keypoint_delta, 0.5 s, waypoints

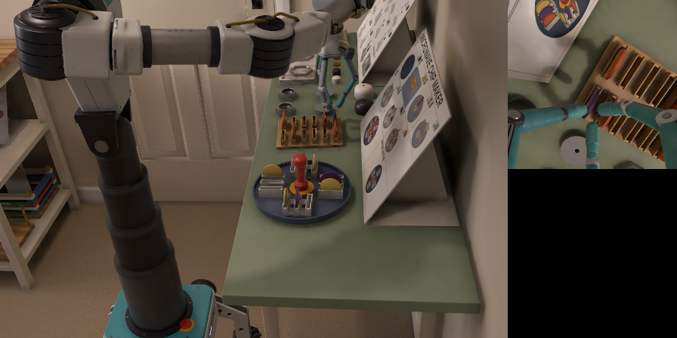R 138 747 1351, 0 100 0, -100 0 7, 16, tips 0 -14 200, 12 7 199, -12 7 200. Base. Camera 1680, -5 57 82, 100 9 0

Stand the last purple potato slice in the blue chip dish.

R500519499496500500505500500t500500500i500500500m500500500
